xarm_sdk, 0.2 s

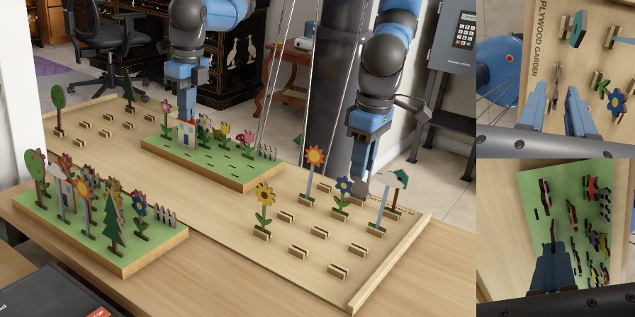R 452 -87 113, 0 0 -100, -100 -2 0, 3. L 370 306 89, 0 0 -100, 100 -2 0, 27. Base. Camera 1197 602 516, -72 -52 -45, -61 79 5
right.set_servo_cartesian([452.1, -87.1, 112.8, 180.0, -0.1, -89.1])
right.set_gripper_position(27)
left.set_servo_cartesian([370.1, 305.7, 88.8, -179.8, 0.1, 89.1])
left.set_gripper_position(247)
base.move(0.0, 0.0, 0.0)

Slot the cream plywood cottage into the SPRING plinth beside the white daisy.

right.set_servo_cartesian([452.1, -87.2, 111.9, 180.0, -0.1, -88.5])
right.set_gripper_position(163)
left.set_servo_cartesian([369.9, 305.4, 88.7, -179.8, 0.0, 89.1])
left.set_gripper_position(3)
